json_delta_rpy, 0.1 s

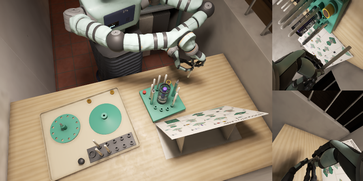R 554 207 215, -10 3 -99, 74 67 -5, 4, tips 13 30 105, 20 45 106, 5 47 105. L 547 201 177, 74 66 -11, -67 75 -1, 5, tips 12 -28 105, 20 -46 105, 5 -47 105. Base. Camera 905 -325 1000, -41 22 -89, 49 87 -1

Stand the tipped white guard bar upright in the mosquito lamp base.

{"right": {"grip": 0.00}, "left": {"grip": 0.09, "thumb": {"thumb_x": -0.1, "thumb_y": 1.6, "thumb_z": 0.0}, "index": {"index_x": 0.0, "index_y": -1.2, "index_z": 0.1}, "middle": {"middle_x": 0.0, "middle_y": -1.6, "middle_z": 0.0}}}
